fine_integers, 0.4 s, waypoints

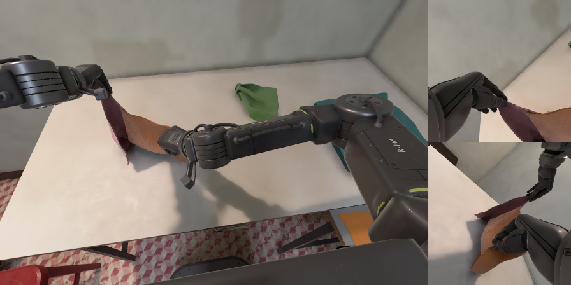R 439 60 942, 31 9 -95, 57 78 26, 0, tips 10 38 104, 18 44 106, 1 44 107, -10 35 100, -23 41 91. L 574 209 1057, 30 -3 -95, -95 8 -30, 0, tips 12 -36 105, 19 -43 106, 2 -41 105, -10 -38 102, -23 -40 92. Base. Head -9 54. Camera 126 -10 1403, 57 -9 -81, -15 -99 0
43900,6036,94206,9183,27061,2701,0,956,3810,10401,1779,4363,10592,64,4386,10677,-960,3455,10003,-2273,4117,9130,57376,20910,105735,-19703,21518,-3379,0,1177,-3617,10536,1873,-4294,10580,157,-4063,10547,-1019,-3818,10225,-2271,-4016,9184,0,0,0,-1509,9480

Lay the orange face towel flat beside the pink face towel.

44679,6621,94208,9344,27595,3020,0,1743,6715,8696,1536,2495,9691,397,3298,10023,-940,3399,10064,-2246,4028,9096,57450,25530,99970,-19529,21379,-3632,0,1696,-7158,8628,1505,-2340,9597,435,-3205,10063,-1016,-3946,10217,-2310,-4091,9182,-31,8,8,-1500,9480
